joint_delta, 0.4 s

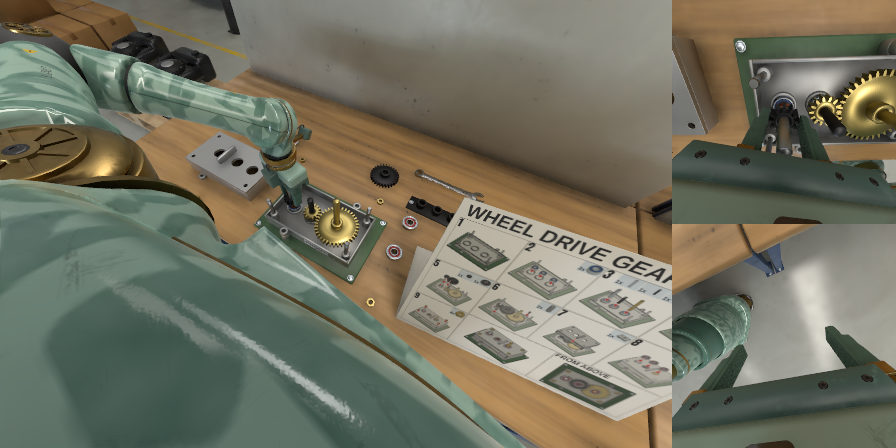R joints 169 38 108 132 30 10 -111, 120 -526 129, 0 -1 -100, 1 -100 1, 110. L joints 83 85 -103 133 96 -86 70, 299 354 79, 0 0 -100, -11 -99 0, 40. Torso joints 370. Base. Head 40 60. Camera 106 43 539, 38 32 -87, 64 -77 0

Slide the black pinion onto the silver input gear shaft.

R500500501500500499500500 L491496496493486513496490
